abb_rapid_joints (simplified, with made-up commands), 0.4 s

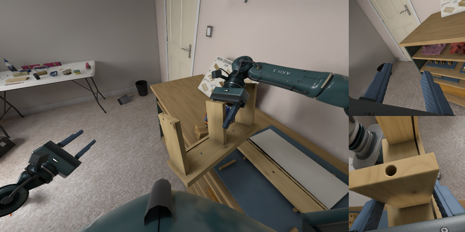R joints 95 50 -96 89 -38 96 -70, 390 -177 262, -58 50 -64, 80 47 -36, 66. L joints 68 96 -111 133 -74 -33 99, 412 296 194, 92 -37 -13, -36 -65 -66, 45. Torso joints 467. Base. Head -5 42. Camera 113 -8 551, 74 -6 -67, -9 -100 0
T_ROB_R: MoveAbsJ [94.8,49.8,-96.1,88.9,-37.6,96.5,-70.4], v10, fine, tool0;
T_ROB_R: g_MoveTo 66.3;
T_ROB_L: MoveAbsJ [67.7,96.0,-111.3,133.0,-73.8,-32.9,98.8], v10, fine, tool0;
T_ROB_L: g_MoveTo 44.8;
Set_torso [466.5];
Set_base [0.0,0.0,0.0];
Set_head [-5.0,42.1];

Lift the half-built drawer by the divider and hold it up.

T_ROB_R: MoveAbsJ [95.0,48.0,-95.7,84.9,-34.5,88.8,-57.2], v150, fine, tool0;
T_ROB_R: g_MoveTo 56.7;
T_ROB_L: MoveAbsJ [67.6,96.0,-111.4,132.9,-74.0,-33.0,99.0], v10, fine, tool0;
Set_head [-5.2,42.1];
